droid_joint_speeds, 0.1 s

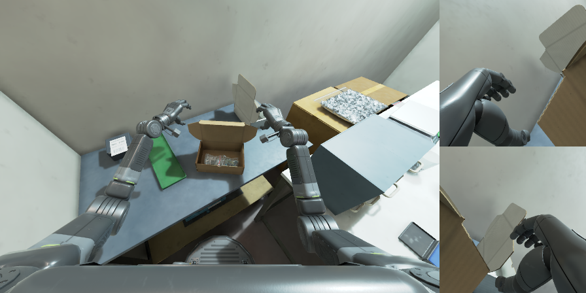R joints 22 12 -5 94 30 -37 -15, 631 -198 203, 65 17 -74, 71 20 67, 65, tips 15 7 124, 21 87 125, 4 87 125, -13 87 121, -27 89 109. L joints 32 20 -17 82 49 -30 -21, 661 169 201, 61 -28 -74, -68 31 -67, 66, tips 15 -6 124, 21 -87 126, 4 -87 125, -13 -87 121, -28 -90 109. Torso joints 396. Base. Head 0 50. Camera 69 0 664, 64 0 -77, 0 -100 0

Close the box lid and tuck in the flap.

[0.01, 0.00, 0.00, 0.01, -0.01, -0.02, 0.01, 0.32, 0.000, 0.000, 0.000, 0.000, 0.000, 0.000, 0.000, 0.000, 0.000, 0.000, 0.000, 0.000, 0.000, 0.000, 0.000, -0.09, -0.56, 0.73, 0.01, -0.09, -0.47, -0.70, 0.32, 0.000, 0.000, 0.000, 0.000, 0.000, 0.000, 0.000, 0.000, 0.000, 0.000, 0.000, 0.000, 0.000, 0.000, 0.000, -0.005, 0.000, 0.000, 0.00, 0.00, 0.00]
